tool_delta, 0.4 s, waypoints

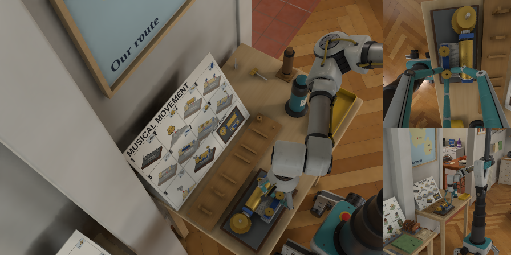R 118 1260 404, 0 100 0, -32 0 95, 24, tips 0 -19 199, 15 9 199, -16 8 199. Base. Camera 2134, -10 88 46, 99 12 0

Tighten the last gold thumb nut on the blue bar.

R500499499500500428507t500497500i503501500m498502500 B500500500
